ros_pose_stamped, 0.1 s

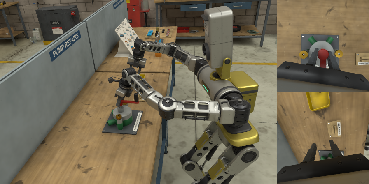R 447 -374 1033, 26 -10 -96, -93 24 -28, 44. L 556 -134 987, 34 -19 -92, -49 -87 0, 31. Base. Camera 517 1006 1725, -5 -86 -51, -99 11 -8
right_pose: {position: {x: 0.4473, y: -0.3740, z: 1.0331}, orientation: {x: -0.604, y: 0.784, z: -0.121, w: 0.074}}
right_gripper: {position: 0.0439}
left_pose: {position: {x: 0.5564, y: -0.1340, z: 0.9870}, orientation: {x: 0.948, y: -0.251, z: 0.190, w: 0.049}}
left_gripper: {position: 0.0307}
base: {forward: 0.0000, left: 0.0000, turn_left: 0.000}

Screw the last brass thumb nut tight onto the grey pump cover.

left_pose: {position: {x: 0.5566, y: -0.1339, z: 0.9826}, orientation: {x: 0.948, y: -0.251, z: 0.189, w: 0.049}}
left_gripper: {position: 0.0208}
base: {forward: 0.0001, left: 0.0000, turn_left: 0.000}
